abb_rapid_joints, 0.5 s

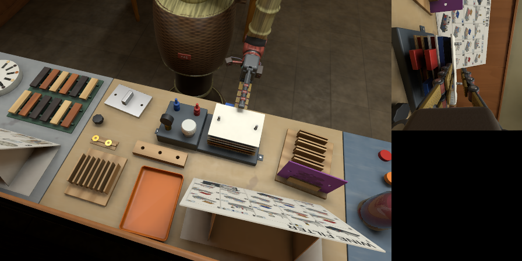R joints -58 23 61 99 59 -82 -87, 480 278 133, 98 -3 -17, 17 0 99, 19. Torso joints 279. Base. Camera 983 227 785, -49 -10 -87, -23 97 2
MoveAbsJ [-58.3,22.9,61.4,99.0,59.3,-82.0,-87.1], vmax, fine, tool0;
g_MoveTo 19.0;
Set_torso [279.4];
Set_base [0.0,0.0,0.0];

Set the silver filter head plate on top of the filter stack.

MoveAbsJ [-61.1,10.1,57.0,113.2,63.7,-67.8,-89.6], vmax, fine, tool0;
Set_base [0.1,0.0,0.0];
